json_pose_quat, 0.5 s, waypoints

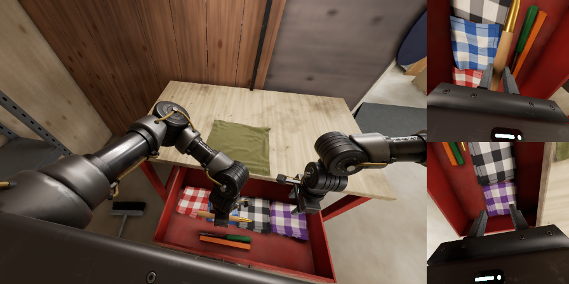R 373 -232 868, 0 0 -100, 100 4 0, 49. L 310 16 771, 0 0 -100, -100 -6 0, 22. Base. Camera 125 14 1457, 63 12 -77, 18 -98 0
{"right": {"position": [0.373, -0.232, 0.868], "rotation": [0.001, 0.693, 0.721, -0.001], "gripper": 0.049}, "left": {"position": [0.310, 0.016, 0.771], "rotation": [0.003, -0.726, 0.687, 0.000], "gripper": 0.022}, "base": [0.000, 0.000, 0.000]}

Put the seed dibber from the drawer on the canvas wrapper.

{"right": {"position": [0.349, -0.229, 0.863]}, "left": {"position": [0.377, 0.013, 0.836], "rotation": [0.008, -0.721, 0.693, -0.006], "gripper": 0.000}}
